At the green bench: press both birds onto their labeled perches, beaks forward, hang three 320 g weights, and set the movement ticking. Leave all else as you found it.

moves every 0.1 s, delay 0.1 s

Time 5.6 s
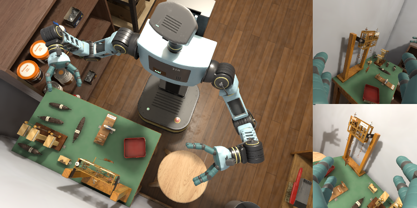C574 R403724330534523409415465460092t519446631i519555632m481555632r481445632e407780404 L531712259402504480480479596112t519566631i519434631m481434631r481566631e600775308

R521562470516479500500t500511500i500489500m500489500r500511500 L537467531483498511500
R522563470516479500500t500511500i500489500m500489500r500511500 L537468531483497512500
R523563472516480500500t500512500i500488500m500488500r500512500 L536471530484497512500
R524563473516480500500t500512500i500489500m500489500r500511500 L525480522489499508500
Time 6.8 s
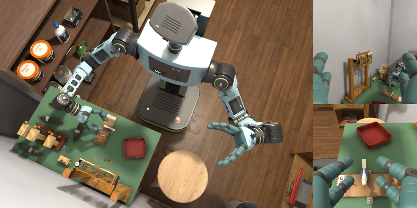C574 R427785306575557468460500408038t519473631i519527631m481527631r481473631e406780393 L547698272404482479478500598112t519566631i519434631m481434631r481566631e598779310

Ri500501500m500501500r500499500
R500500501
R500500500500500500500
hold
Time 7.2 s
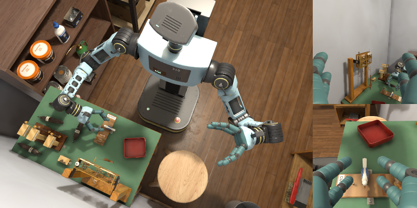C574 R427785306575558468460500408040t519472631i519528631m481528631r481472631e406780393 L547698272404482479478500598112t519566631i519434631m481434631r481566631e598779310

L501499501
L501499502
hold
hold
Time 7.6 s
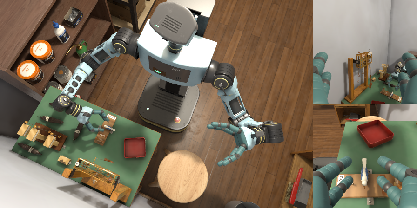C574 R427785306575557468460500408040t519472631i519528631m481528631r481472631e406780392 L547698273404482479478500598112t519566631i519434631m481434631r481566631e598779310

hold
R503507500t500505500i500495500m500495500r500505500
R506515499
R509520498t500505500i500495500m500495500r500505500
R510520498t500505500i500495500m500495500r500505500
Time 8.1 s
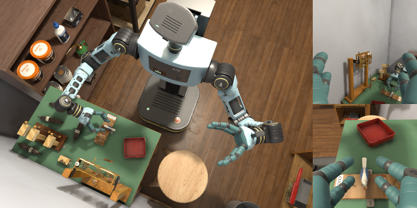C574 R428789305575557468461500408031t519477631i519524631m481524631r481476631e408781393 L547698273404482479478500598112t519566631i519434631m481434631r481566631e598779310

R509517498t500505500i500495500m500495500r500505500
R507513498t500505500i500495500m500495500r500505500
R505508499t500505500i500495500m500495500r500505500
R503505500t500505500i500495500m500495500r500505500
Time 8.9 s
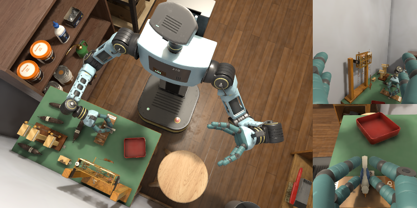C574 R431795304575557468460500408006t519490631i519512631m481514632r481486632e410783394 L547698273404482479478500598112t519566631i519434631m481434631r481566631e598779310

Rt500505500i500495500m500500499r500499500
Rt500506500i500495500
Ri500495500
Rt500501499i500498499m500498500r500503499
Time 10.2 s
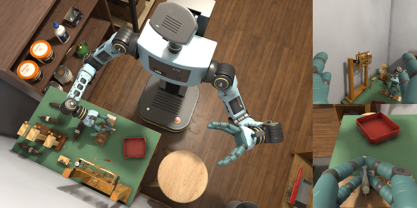C574 R431795304575557468460500408000t519494631i519507631m481514631r481487631e409783394 L547698273404482479478500598112t519566631i519434631m481434631r481566631e598779310

hold
hold
R500490501
R500479501t500502499i500497499
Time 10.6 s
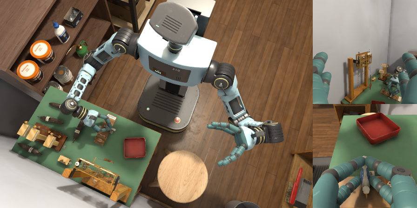C574 R432794304575557468460500408000t519494631i519507631m481514631r481487631e409783394 L547698273404482479478500598112t519566631i519434631m481434631r481566631e598779310

R499463499502504499500
R499452496504508499500
R499441493506513498500e489487486
R499435492507517497500
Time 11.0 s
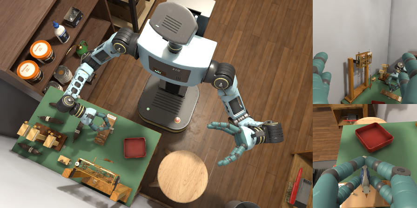C574 R431779303573559464453504412000t519494630i519507631m481514631r481487631e406779391 L547698273404482479478500598112t519566631i519434631m481434631r481566631e598779310

R500431492507520497500
R500429492507521497500
R501429491507522497500
R502429491506523498500e484469474
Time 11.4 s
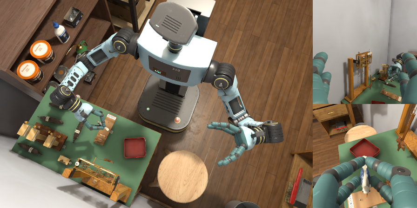C574 R431755299564560453433513427000t519494630i519507631m481514631r481487631e400771384 L547698273404482479478500598112t519566631i519434631m481434631r481566631e598779311

R503430490505525498500e486465471
R504430489504527499500e488461469
R506430487503530500500e490455467
R506431485502533501500e495449462
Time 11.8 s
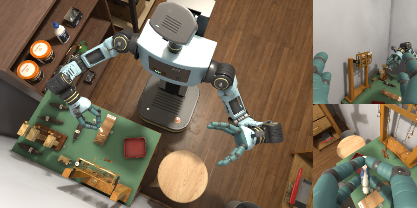C574 R432731295547564439414517452000t519494630i519507631m481514631r481487631e396757373 L547698273404482479478500598112t519566631i519434631m481434631r481566631e598779311

R507432482501535503500e500443460
R508433480499538504500e503433465
R508437477496539507500e507424474
R508443476494540510500e513423479
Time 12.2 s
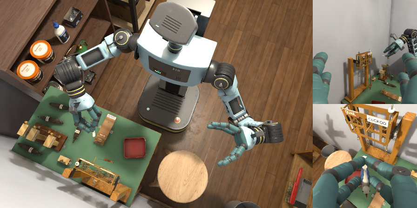C574 R433708287514566426401513493000t519494630i519507631m481514631r481487631e396734361 L547698272404482479478500598112t519566631i519434631m481434631r481566631e598779311

R506449476493540512500e520423484
R505456478492538512500e526430486
R503470486493527509500e521452492
R501485494
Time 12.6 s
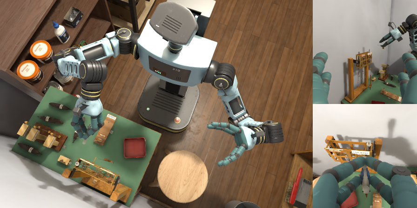C574 R435693279472559424407501536000t519494630i519507631m481514631r481487631e404710356 L548698272404482479478500598112t519566631i519434631m481434631r481566631e598779311

R499496499498504502500
hold
hold
hold
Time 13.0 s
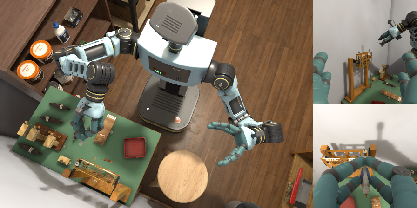C574 R434692279468557425408500539000t519494630i519507631m481514631r481487631e405709355 L547698272404482479478500598112t519566631i519434631m481434631r481566631e598779311

R494501486500501500500
R487503471
R482505459
R481506455499501500500
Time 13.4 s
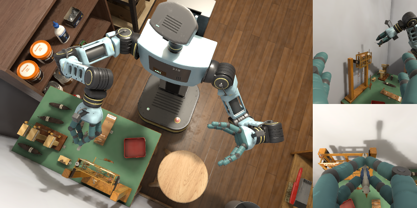C574 R431692271467558425408500540000t519494630i519507631m481514631r481487631e407709353 L547698272404482479478500598112t519566631i519434631m481434631r481566631e598779311

R481506455
R482506458499501500500
R486507470
R492507483
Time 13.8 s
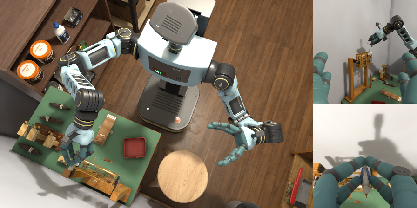C574 R425695256467558426409500541000t519494630i519507631m481514631r481487631e411709348 L547698272404482479478500598112t519566631i519434631m481434631r481566631e598779311

R496506494
R498505499
R499503501
hold
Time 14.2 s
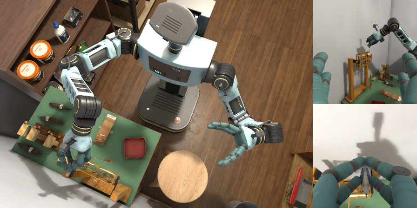C574 R424697254466557425409500541000t519494630i519507631m481514631r481487631e411711348 L547698273404482479478500598112t519566631i519434631m481434631r481566631e598779311

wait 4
R499499502
hold
hold
R500499502
hold
hold
R500500502500502505500
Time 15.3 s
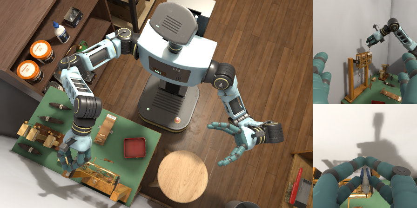C574 R424697254466557425409500541000t519494630i519507631m481514631r481487631e410711348 L547698272404482479478500598112t519566631i519434631m481434631r481566631e598779311

R500500501501503509500
R501501501501503508500
hold
R500501501
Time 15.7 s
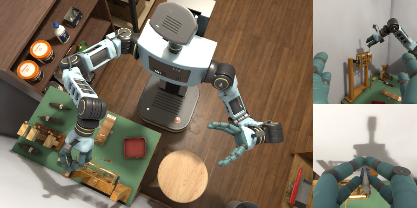C574 R424697254460555427410493544000t519494630i519507631m481514631r481487631e411710347 L547698272404482479478500598112t519566631i519434631m481434631r481566631e598779311

hold
hold
hold
R500500502501500498500
R499500501502500495500
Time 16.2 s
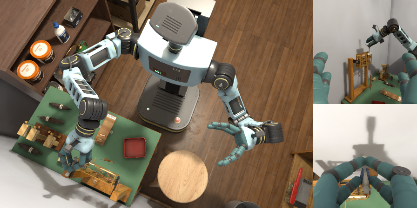C574 R424698254460555427410493544000t519494630i519507631m481514631r481487631e412710347 L547698272404482479478500598112t519566631i519434631m481434631r481566631e598779311

hold
hold
hold
hold
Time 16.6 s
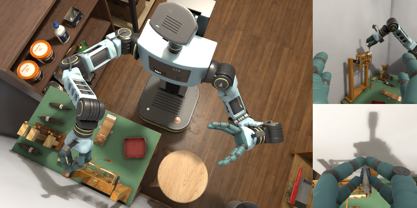C574 R424698254462558428410496544000t519494630i519507631m481514631r481487631e412710347 L547698272404482479478500598112t519566631i519434631m481434631r481566631e598779311

R500500502
R500501502
hold
R500501501
R500502501
R500503501
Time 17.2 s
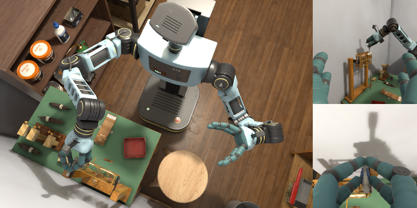C574 R424698254462558428410496544000t519494630i519507631m481514631r481487631e412710347 L547698272404482479478500598112t519566631i519434631m481434631r481566631e598779311

R499504502
R499504502
R499504502
R500503502
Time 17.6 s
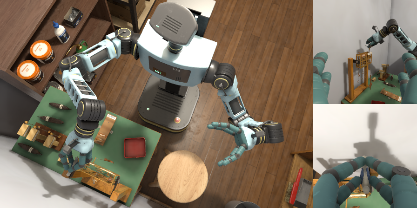C574 R424700254462558428410496544000t519494630i519507631m481514631r481487631e411711347 L547698272404482479478500598112t519566631i519434631m481434631r481566631e598779311

R500502501
hold
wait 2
R500499502t500501500i500498499m500496499r500503499
R500498502t500495500i500504500m500499499r500500499
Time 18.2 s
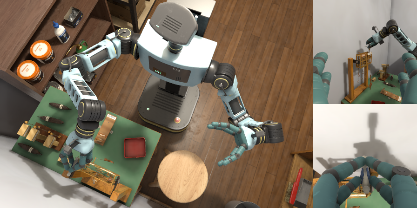C574 R424700254462558428410495544000t519494631i519507631m481514631r481487631e411711347 L547698272404482479478500598112t519566631i519434631m481434631r481566631e598779311

R499497502t500489500i500510500m500503499r500496500
R499495501t500488501i500511501m500504500r500495501
R499492501t500492501m500504500r500495501
R499491500t500496500i500504500r500497500
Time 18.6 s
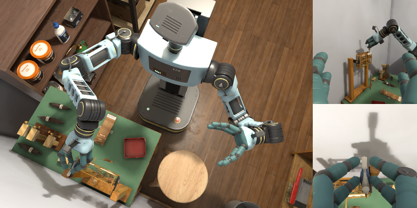C574 R424699254462558428410495544018t519483631i519517631m481517631r481483631e411710347 L547698272404482479478500598112t519566631i519434631m481434631r481566631e598779311

R499490501m500501500r500499500
R499491501
hold
hold
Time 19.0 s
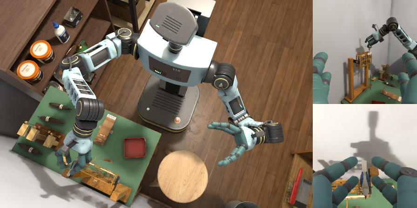C574 R424696253462558428410496544021t519481631i519518631m481519631r481481631e413709346 L547698272404482479478500598112t519566631i519434631m481434631r481566631e598779311

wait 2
Rt500504500i500495500m500495500r500505500
hold
R500501501t500504500m500495500r500505500
R500502501t500504500i500495500m500495500r500505500
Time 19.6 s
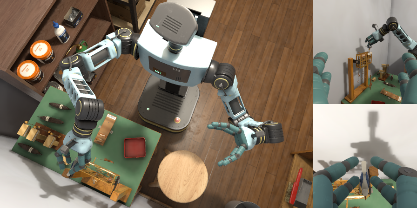C574 R424696253462558428410496544014t519485631i519515631m481515631r481485631e413709346 L547698272404482479478500598112t519566631i519434631m481434631r481566631e598779311

Rt500504500i500495500m500495500r500505500
R499502502t500504500i500495500m500495500r500505500
R499502502t500504500i500495500m500495500r500505500
R499503502t500504500i500495500m500495500r500505500
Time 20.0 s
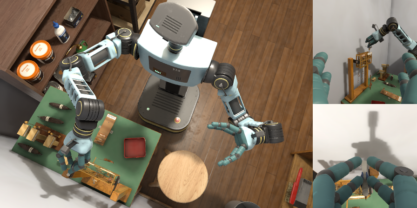C574 R424697253462558428410495544005t519489631i519510631m481510631r481490631e412709347 L547698272404482479478500598112t519566631i519434631m481434631r481566631e598779311

R500503501t500505500i500495500m500495500r500505500
R500504501t500505500
R500505501t500503499i500494498m500494498r500506498
R499506501t500506497i500490495m500489495r500511495
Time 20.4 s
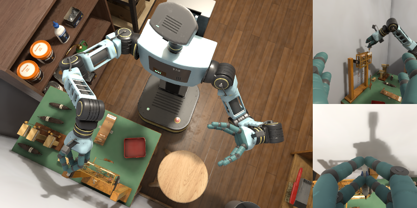C574 R424698253462558428410496544000t519493631i519507632m481507632r481494632e412710347 L547698273404482479478500598112t519566631i519434631m481434631r481566631e598779311

R499507501t500502498i500494497m500494497r500506497
R499508501
R499509501i500496498
R499510501
